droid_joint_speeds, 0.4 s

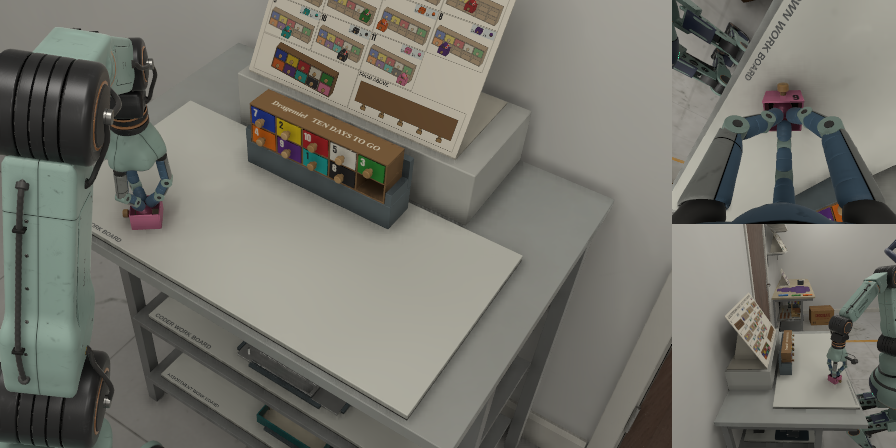R joints -39 -3 116 -10 57 31, 308 222 857, 1 0 -100, 97 23 1, 5, tips 0 -10 147, 9 6 148, -9 5 147. Torso joints 60. Base. Camera -250 -589 1732, 57 43 -70, 63 -78 3

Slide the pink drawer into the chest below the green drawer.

[0.00, -0.01, -0.02, 0.00, 0.03, 0.00, 0.97, 0.000, 0.000, 0.000, -0.001, -0.003, 0.000, 0.000, 0.000, 0.000, 0.000, 0.000, 0.000, 0.000]
